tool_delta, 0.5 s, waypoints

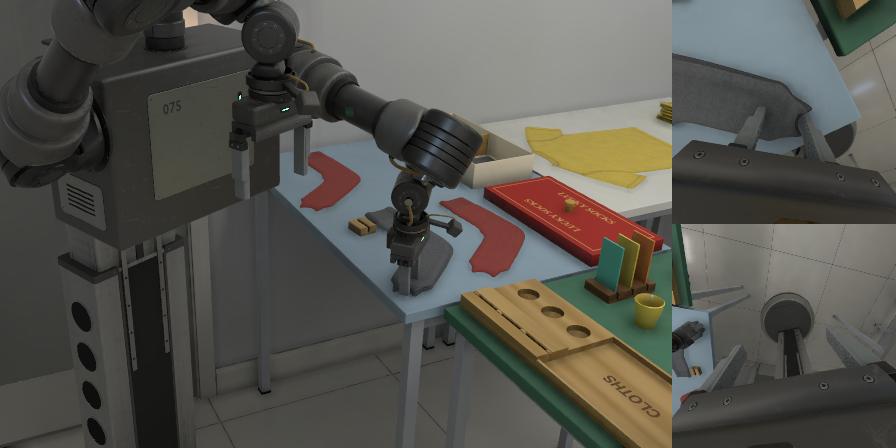R -80 442 1070, 0 100 0, -64 0 -77, 110. L 168 806 1422, 4 99 9, -38 10 -92, 50. Base. Camera 822, 1 43 90, 100 -3 0

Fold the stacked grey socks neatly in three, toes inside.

R500500500 L499481504500500500465 B500500500
